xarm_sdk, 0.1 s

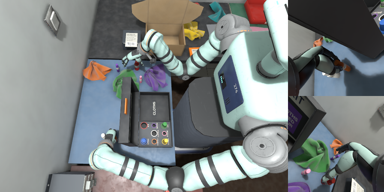R 469 -222 152, 0 0 -100, 100 0 0, 81, tips 13 -10 103, 18 89 104, 3 90 105. L 562 153 69, 0 0 -100, 0 100 0, 7, tips 12 -27 104, 17 -51 106, 3 -43 104. Base. Camera 429 262 870, -2 -39 -92, -100 1 2
right.set_servo_cartesian([468.7, -221.9, 152.0, -179.9, 0.0, 90.0])
right.set_gripper_position(850)
right.move_thumb(12.6, -10.3, 103.3)
right.move_index(17.8, 89.0, 104.3)
right.move_middle(3.4, 89.6, 105.3)
left.set_servo_cartesian([561.8, 153.4, 69.0, 179.9, 0.2, 180.0])
left.set_gripper_position(77)
left.move_thumb(12.3, -27.5, 104.4)
left.move_index(17.3, -51.5, 105.6)
left.move_middle(3.3, -43.4, 104.0)
base.move(0.0, 0.0, 0.0)

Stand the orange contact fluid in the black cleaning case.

right.set_servo_cartesian([468.7, -221.7, 152.1, -179.8, 0.0, 90.0])
left.set_servo_cartesian([562.0, 165.8, 84.3, 179.9, 0.2, 180.0])
left.set_gripper_position(0)
left.move_thumb(13.4, -34.4, 102.4)
left.move_index(16.9, -44.4, 103.4)
left.move_middle(3.3, -42.8, 103.9)
